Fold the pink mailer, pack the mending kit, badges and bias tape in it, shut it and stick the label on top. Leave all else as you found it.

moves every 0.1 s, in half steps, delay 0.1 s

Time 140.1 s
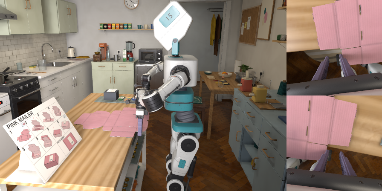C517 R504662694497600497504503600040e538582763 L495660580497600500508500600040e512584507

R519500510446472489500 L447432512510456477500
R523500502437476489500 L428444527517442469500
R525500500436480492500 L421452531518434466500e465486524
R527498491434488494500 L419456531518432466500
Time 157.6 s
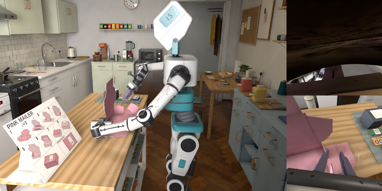C517 R463635678440578520537504593040e505581740 L439650618508509599400500508003e503618541

R502532467516452539500
R502554477511468543500
R506574490505488544500e513578480
R507572496502496539500e518582475
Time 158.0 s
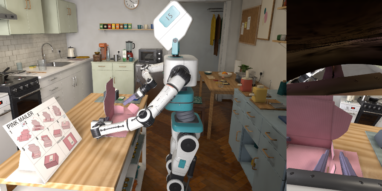C517 R464645672417555507509500600040e508594738 L439650618508509599400500508003e503619541

R505556497502498531500e533580485
R492528500500500516500e533552500
R475504500e517512508
R467492500501500496500
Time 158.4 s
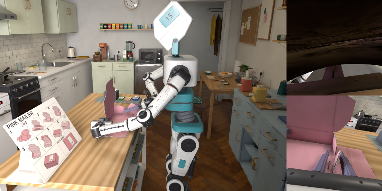C517 R464655672408538507508500600040e513605737 L439650618508509599400500508003e503619541

R465492501499500490500
R465496501499500490500
R465500499500500492500
R477502500498500494500
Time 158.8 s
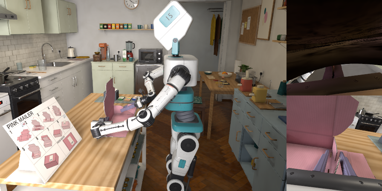C517 R456654671410544507508500600040e512600738 L439650618508509599400500508003e503618541

R492500500
hold
hold
R493500498500500500460
R489500497
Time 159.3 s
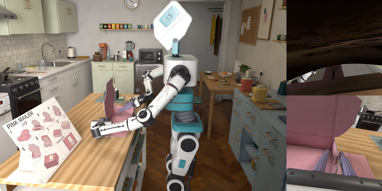C517 R454654671411546506508500600040e512600739 L439650618508509599400500508003e503618541

R490500494
hold
R497500497
hold
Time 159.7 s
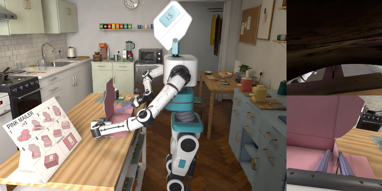C517 R452654671411546506507500600010e511600738 L439650618508509599400500508003e503618541

R501502502
hold
hold
L501500498500500500538
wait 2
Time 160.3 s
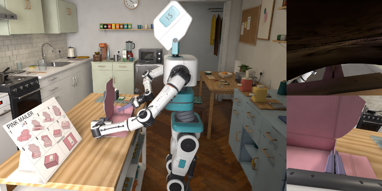C517 R452654670411546506507501600002e511600738 L439650618508509599400500508003e504619540

hold
hold
hold
L499504480490500501500
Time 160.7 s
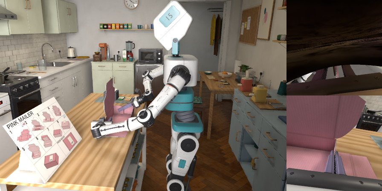C517 R452654670411546507508500600002e511600738 L439650618508509599400500508041e504619540

L497510439471500501500e506470445
Re495496497 L497514408459500502500e508454426
L499516399455500503500e509448430
L522512426466500503500
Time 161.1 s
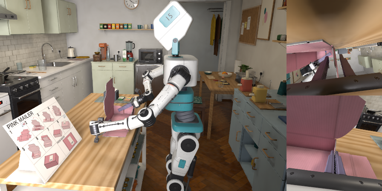C517 R452654670411546507508500600002e511600738 L438652606507527596400500508041e505613530

L569506472484500502500
L590504512
L576500536
L553498554
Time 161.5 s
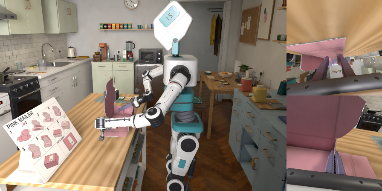C517 R452654670411545506507501600002e510599738 L450653598506543590400500507041e516608516

L539498562
L519500565
L494500564
L472500559
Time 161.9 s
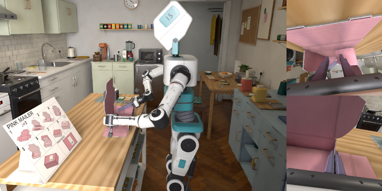C517 R452654670411546506507500600002e510599737 L459653613506542590400500507041e518611517

L455500551
L457500511
L475500451e496486491
L499500409
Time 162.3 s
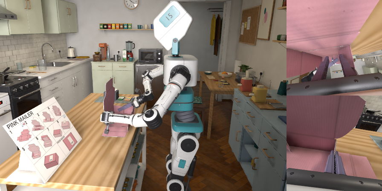C517 R452654671411545507508500600002e510599737 L451653618507542590400500508041e512611522

L522500401
L541500411
L553500416
L566500427
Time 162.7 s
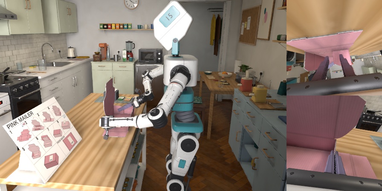C517 R452654670411546507508500600002e510599737 L455653600506542590400500507041e520607513

L579500445
L576498480
L558500524
L512500545
